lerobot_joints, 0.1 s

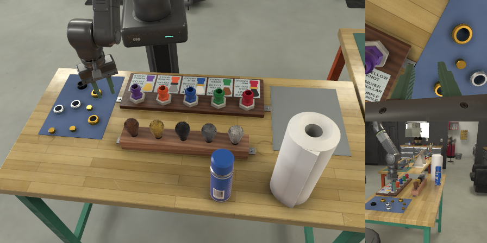R joints 14 45 101 1 34 -35, 464 -163 851, 1 1 -100, 35 -94 0, 33. Torso joints 482. Camera 1212 88 1566, -64 -1 -77, 6 100 -6
{"j1.pos": 13.6, "j2.pos": 45.1, "j3.pos": 100.8, "j4.pos": 0.9, "j5.pos": 33.8, "j6.pos": -34.8, "grip.pos": 30, "t1.pos": 482.2}

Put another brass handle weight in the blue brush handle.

{"j1.pos": 19.5, "j2.pos": 49.1, "j3.pos": 97.3, "j4.pos": 0.1, "j5.pos": 33.7, "j6.pos": -48.5, "grip.pos": 30, "t1.pos": 482.2}
